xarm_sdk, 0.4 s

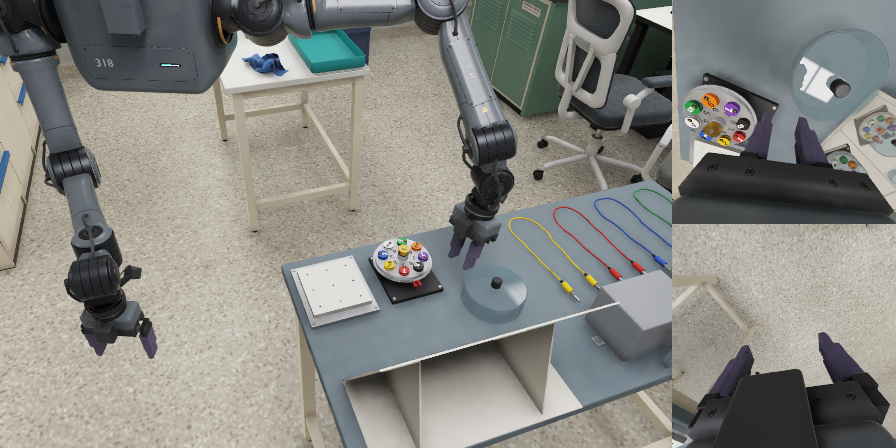R 463 -2 857, 0 0 -100, 0 -100 0, 94. L 227 685 926, 10 -12 -99, 79 61 0, 34. Base. Camera 1034 444 1717, -75 -4 -66, -6 100 1
right.set_servo_cartesian([463.2, -2.2, 856.9, 180.0, 0.0, 0.0])
right.set_gripper_position(850)
left.set_servo_cartesian([227.0, 684.7, 926.2, 179.9, 8.9, 127.7])
left.set_gripper_position(303)
base.move(0.0, 0.0, 0.0)

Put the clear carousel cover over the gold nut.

left.set_servo_cartesian([251.5, 760.4, 933.2, 180.0, 0.7, 127.2])
base.move(-0.2, 0.0, 0.0)
